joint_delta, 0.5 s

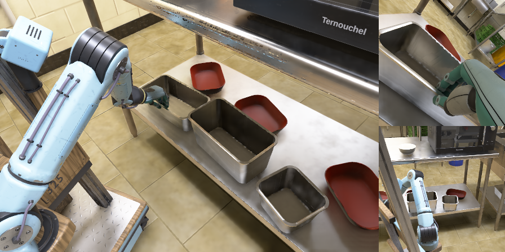R joints -66 50 38 113 46 -47 -51, 300 606 92, 10 24 -97, 25 93 26, 0, tips 16 41 124, 22 54 126, 5 53 125, -12 52 122, -27 51 109. Torso joints 146. Camera 871 -132 866, -36 61 -71, 90 42 -10

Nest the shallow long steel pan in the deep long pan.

R508499505530415448545501t504537479i497477489m500492496r501495497l500498499
